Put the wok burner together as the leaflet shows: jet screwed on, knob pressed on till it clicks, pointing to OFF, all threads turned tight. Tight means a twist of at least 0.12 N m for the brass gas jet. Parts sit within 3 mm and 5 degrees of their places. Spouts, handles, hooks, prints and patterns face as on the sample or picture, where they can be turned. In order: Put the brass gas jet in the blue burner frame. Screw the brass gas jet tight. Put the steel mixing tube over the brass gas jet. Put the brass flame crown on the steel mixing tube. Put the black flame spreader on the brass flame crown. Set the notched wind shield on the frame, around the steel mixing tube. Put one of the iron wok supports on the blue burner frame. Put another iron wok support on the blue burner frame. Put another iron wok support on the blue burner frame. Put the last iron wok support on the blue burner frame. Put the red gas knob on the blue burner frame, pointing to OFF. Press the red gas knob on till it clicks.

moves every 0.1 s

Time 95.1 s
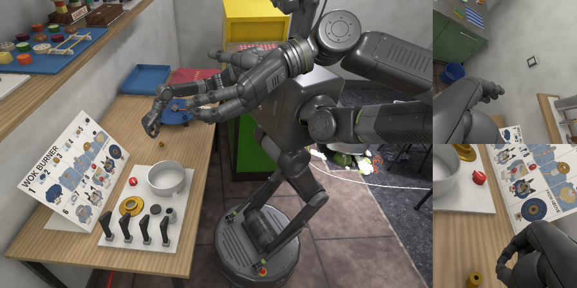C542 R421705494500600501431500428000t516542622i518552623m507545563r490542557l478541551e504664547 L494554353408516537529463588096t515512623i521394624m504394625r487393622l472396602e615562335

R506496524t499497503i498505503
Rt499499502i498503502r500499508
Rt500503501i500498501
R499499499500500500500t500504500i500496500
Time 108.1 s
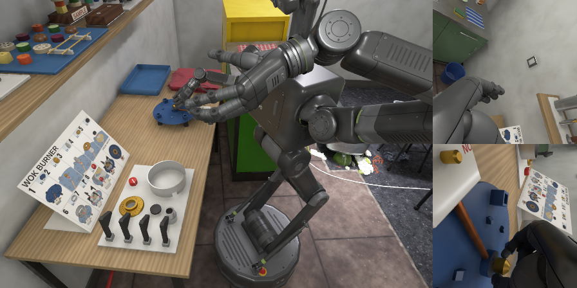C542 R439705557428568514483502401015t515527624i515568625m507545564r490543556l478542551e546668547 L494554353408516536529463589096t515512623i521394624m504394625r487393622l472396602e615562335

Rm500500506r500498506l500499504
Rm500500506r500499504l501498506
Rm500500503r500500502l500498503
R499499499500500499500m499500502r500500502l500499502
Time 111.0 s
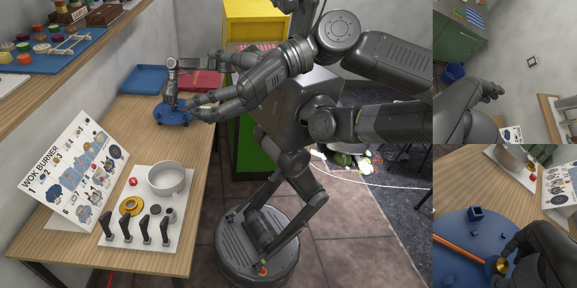C542 R438704557500600500483500401016t515525624i515568625m506544574r490541566l479539560e511646562 L494554353408516536529463589096t515512623i521394624m504394625r487393622l472396602e615562335

Rt500504500i500496500
Rt500504500i500496500
Rt500504500i500495500
Rt500504500i500495500
Rt500501500i500498500
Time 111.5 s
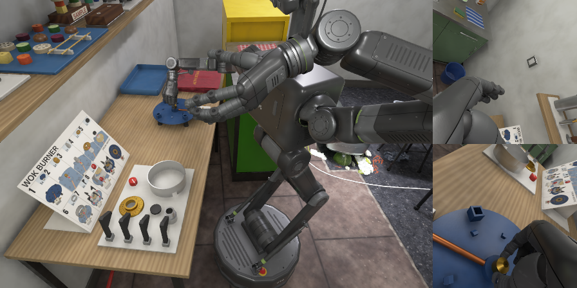C542 R438704557500600500483500401010t515529625i515564626m506544574r490541566l479539560e511646562 L494554353408516536529463589096t515512623i521394624m504394625r487393622l472396602e615562335

Rt501510497i502489496m500500498r500500499l500500499
Rt502519493i503480492m500500497r500500497l501500497
R500499498501507500500t502524491i504476490m500500497
R499500498501527500500m500500497r500500497l501501497
R499500498500548500500t502524491i504477491m500500497r500500497l501500497e546515500
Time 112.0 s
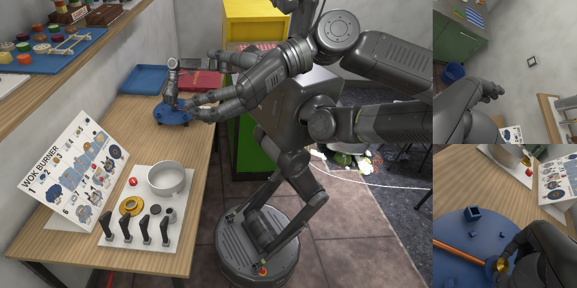C542 R438704557500600501470501405008t515531624i516562625m506544571r490540563l479539557e515647563 L493554353408516536529463589096t515512623i521394624m504394625r487393622l472396602e615562335

R499499499500559500500t503524491m500500497l500500498
R500499499500559500500m500500497r500500497l500500498e550518492
R499499499500557501500e541534478
R499500499500556501500i504476491m500500497r500501497l500501498e530542468
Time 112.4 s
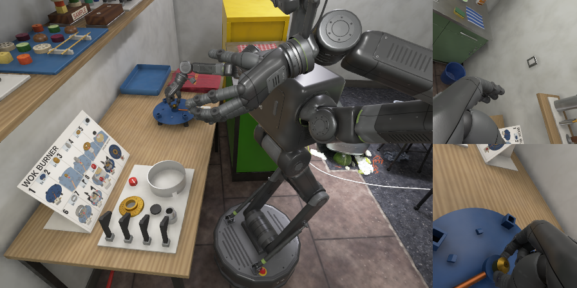C542 R438704557500600500412500453007t514531624i515563625m506544567r490540560l479540554e533656559 L494554353408516536529463589096t515512623i521394624m504394625r487393622l472396602e615562335

R499500499501558500500
R499500499501559500500m500500497r500501498l500501498e507536465
R499500499501560500500
R499500500500561500500m500501498r499501499l500501499
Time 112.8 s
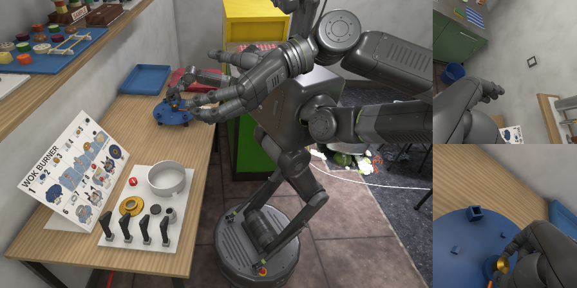C542 R437704557500600500404500530007t515531624i515563625m506544564r490541557l478541552e537671545 L494554353408516536529463589096t515512623i521394624m504394625r487393622l472396602e615562335

R499500500500562500500
R500500500500561499500
R500499499501543499500r500501499
R500499499501522499500
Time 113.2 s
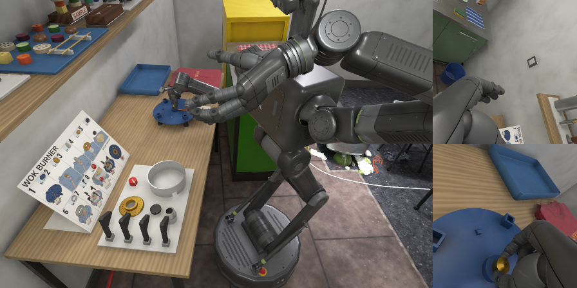C542 R437704557499600500452499587008t515531624i515563625m506545563r490542557l478541551e524682530 L493554353408516536529463589096t515512623i521394624m504394625r487393622l472396602e615562335

hold
hold
hold
R500499500499492499500t502514496i503485495
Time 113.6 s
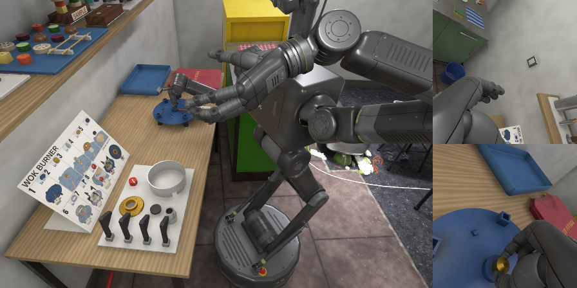C542 R437704557499600501456499590008t515531624i515563625m506545563r490543556l478541551e523682529 L494554353408516536529463589096t515512623i521394624m504394625r487393622l472396602e615562335

R500499500499482498500t500502499i500497499
R500499500499465498500t500499500i500501500
R500499500499451499500t499499500i500501500
R500499500499443500500t499498500i500501500
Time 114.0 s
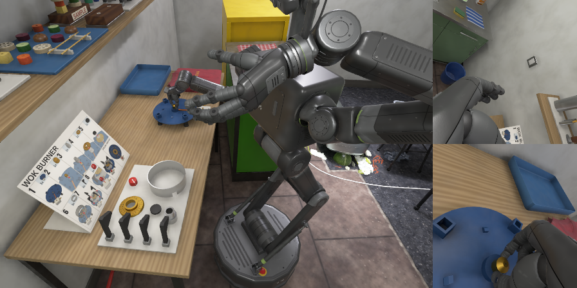C542 R438704557502600500424501565011t516529624i515565626m506545563r490543556l478541551e531678537 L494554353408516536529463588096t515512623i521394624m504394625r487393622l472396602e615562335

R500499500499441501500t499498500i500502500
R499499499499441501500t499497500
R499499499499442501500t499498500
R498498500499442501500e487467531
